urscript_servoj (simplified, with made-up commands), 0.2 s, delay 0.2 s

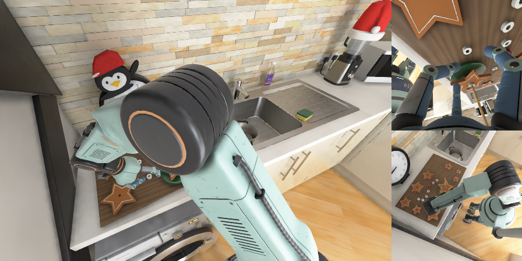R joints -33 27 100 -30 58 104, 435 185 980, 11 -36 -93, 61 -71 35, 66, tips 0 -1 143, 53 31 147, -52 30 147. Torso joints 282. Base. Camera 44 169 1539, 64 -36 -68, -49 -87 0
servoj([-0.5836, 0.4641, 1.7531, -0.5295, 1.0057, 1.8090])
rq_move(136)
set_thumb([0.000, -0.001, 0.143])
set_index([0.053, 0.031, 0.147])
set_middle([-0.052, 0.030, 0.147])
set_torso([0.282])
set_base([0.000, 0.000, 0.0000])

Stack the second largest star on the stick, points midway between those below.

servoj([-0.6319, 0.4177, 1.8584, -0.5932, 0.8410, 1.6396])
rq_move(137)
set_index([0.053, 0.030, 0.147])
set_base([0.000, 0.000, -0.0001])
